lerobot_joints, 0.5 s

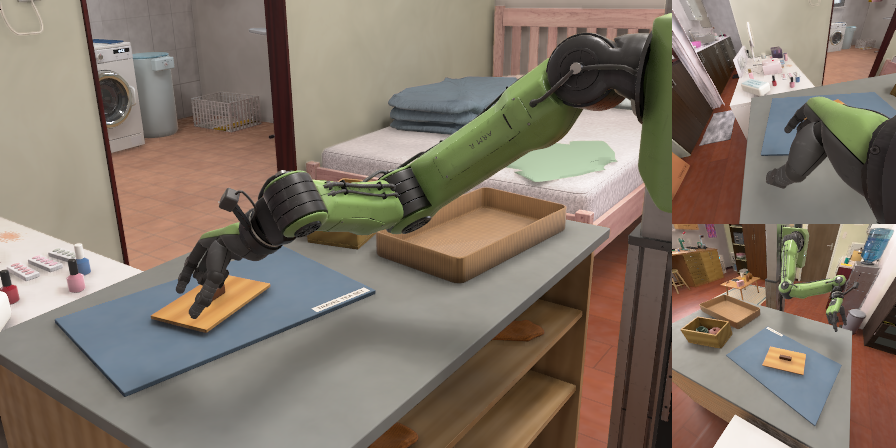R joints 14 50 99 -99 125, 494 -571 169, 54 -29 -79, -47 -88 0, 47, tips 15 4 124, 15 89 125, 6 43 74, -10 41 66. Torso joints 698. Base. Camera 1072 161 608, -73 -58 -35, -61 79 -5
{"j1.pos": 14.1, "j2.pos": 49.6, "j3.pos": 98.9, "j4.pos": -99.3, "j5.pos": 124.5, "grip.pos": 49, "thumb_x.pos": 15.0, "thumb_y.pos": 4.3, "thumb_z.pos": 124.2, "index_x.pos": 14.7, "index_y.pos": 88.7, "index_z.pos": 125.2, "middle_x.pos": 6.2, "middle_y.pos": 43.4, "middle_z.pos": 74.2, "ring_x.pos": -10.4, "ring_y.pos": 40.6, "ring_z.pos": 66.0, "t1.pos": 698.0, "forward.pos": 0.0, "left.pos": 0.0, "turn_left.pos": 0.0}

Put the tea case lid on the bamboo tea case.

{"j1.pos": 15.5, "j2.pos": 53.9, "j3.pos": 86.3, "j4.pos": -103.2, "j5.pos": 137.1, "grip.pos": 49, "thumb_x.pos": 15.0, "thumb_y.pos": 4.2, "thumb_z.pos": 123.8, "index_x.pos": 14.5, "index_y.pos": 88.8, "index_z.pos": 125.1, "middle_x.pos": 5.9, "middle_y.pos": 43.8, "middle_z.pos": 73.9, "ring_x.pos": -10.4, "ring_y.pos": 40.6, "ring_z.pos": 66.0, "t1.pos": 698.0, "forward.pos": 0.0, "left.pos": 0.0, "turn_left.pos": 0.0}
